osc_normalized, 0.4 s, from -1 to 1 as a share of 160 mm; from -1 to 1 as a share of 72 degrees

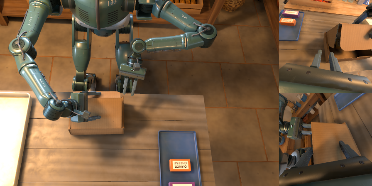R 536 15 168, -36 67 -64, 88 2 -47, 87. L 454 144 132, 74 -15 -65, -23 -97 -3, 25. Base. Camera 957 92 1176, -43 9 -90, 1 100 9

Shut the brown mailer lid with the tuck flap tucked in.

[0.005, 0.000, -0.002, 0.001, -0.002, 0.000, -0.46, 0.043, 0.262, 0.078, 0.013, 0.082, -0.179, -0.37, 0.000, 0.000, 0.000]
